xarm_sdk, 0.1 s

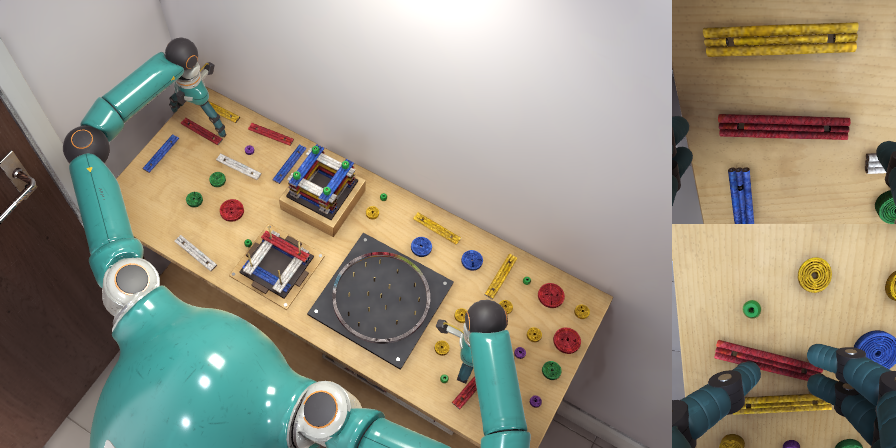R 371 -390 85, 1 0 -100, 99 15 1, 32, tips 0 -25 146, 12 24 147, -12 24 147. L 577 473 57, -1 1 -100, -5 -100 -1, 126, tips 0 74 145, 12 -73 147, -12 -73 146. Base. Camera -187 -463 1612, 39 27 -88, 54 -84 -2
right.set_servo_cartesian([370.9, -389.7, 84.6, 179.5, -0.2, 98.5])
right.set_gripper_position(214)
right.move_thumb(0.0, -25.0, 145.7)
right.move_index(11.5, 24.0, 146.7)
right.move_middle(-11.5, 23.8, 146.6)
left.set_servo_cartesian([577.5, 472.5, 57.1, -179.7, 0.7, -2.9])
left.set_gripper_position(850)
left.move_thumb(0.0, 73.9, 145.2)
left.move_index(11.5, -72.6, 146.6)
left.move_middle(-11.5, -72.6, 146.5)
base.move(0.0, 0.0, 0.0)

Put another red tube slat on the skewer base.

right.set_servo_cartesian([370.7, -389.8, 84.7, 179.5, -0.2, 98.5])
right.set_gripper_position(215)
right.move_thumb(0.0, -25.1, 145.7)
right.move_index(11.5, 23.4, 146.6)
right.move_middle(-11.5, 23.4, 146.5)
left.set_servo_cartesian([574.6, 472.3, 34.1, -179.6, 0.2, -1.9])
left.move_thumb(0.0, 73.3, 145.3)
left.move_index(11.5, -71.7, 146.8)
left.move_middle(-11.5, -72.5, 146.5)
